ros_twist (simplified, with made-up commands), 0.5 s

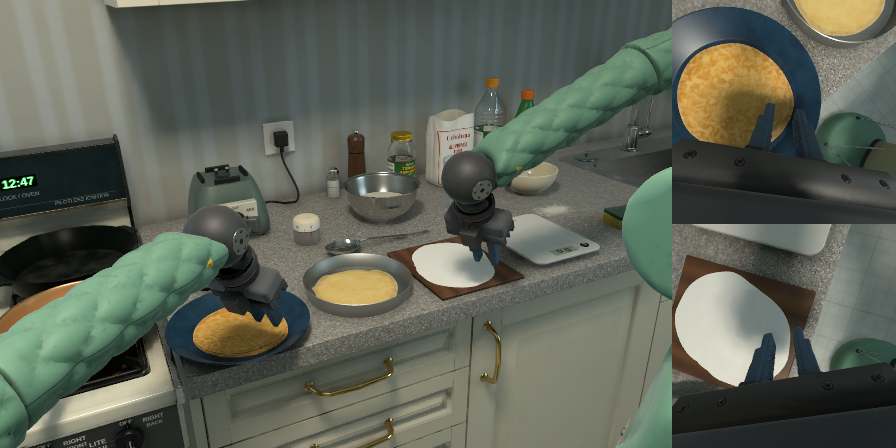R 544 -308 61, 8 -46 -89, -98 -18 0, 23. L 676 109 60, 18 -45 -87, -94 -35 -2, 23. Base. Camera -18 564 561, 69 -61 -39, -67 -74 -4

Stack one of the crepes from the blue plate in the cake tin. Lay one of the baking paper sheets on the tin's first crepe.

right_twist: {linear: {x: 0.007, y: -0.025, z: -0.069}, angular: {x: 0.00, y: 0.00, z: 0.00}}
right_gripper: {position: 0.023}
left_twist: {linear: {x: 0.013, y: -0.027, z: -0.070}, angular: {x: 0.00, y: 0.00, z: 0.00}}
left_gripper: {position: 0.023}
cmd_vel: {linear: {x: 0.000, y: 0.000}, angular: {z: 0.000}}
